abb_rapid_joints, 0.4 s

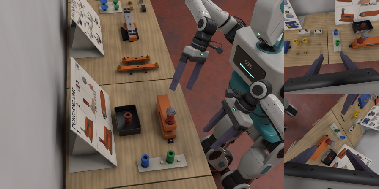R joints 133 30 -99 114 -77 68 150, 440 -19 243, 46 26 -85, 77 37 52, 128. L joints 85 59 -52 133 -98 101 59, 432 221 192, 53 -8 -85, -15 -99 0, 71. Torso joints 314. Base. Camera 958 847 1146, -27 -67 -69, -93 36 1
T_ROB_R: MoveAbsJ [132.8,29.9,-99.4,114.3,-77.2,68.3,149.8], vmax, fine, tool0;
T_ROB_R: g_MoveTo 127.7;
T_ROB_L: MoveAbsJ [84.7,59.3,-52.3,133.0,-98.4,101.1,59.4], vmax, fine, tool0;
T_ROB_L: g_MoveTo 71.1;
Set_torso [314.1];
Set_base [0.0,0.0,0.0];

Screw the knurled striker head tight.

Stop;
